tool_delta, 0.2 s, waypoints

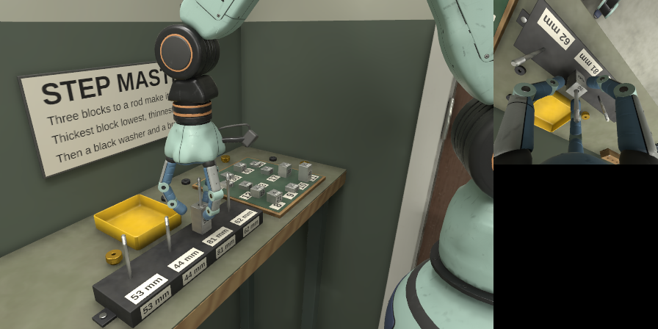R -84 287 515, 0 100 -1, -36 -1 -93, 40, tips 0 -28 147, 24 14 146, -25 14 147. Base. Camera 354, 0 38 92, 100 1 0

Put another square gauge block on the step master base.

R500500458500500500501t500500500i500500500m500500500 B500500500
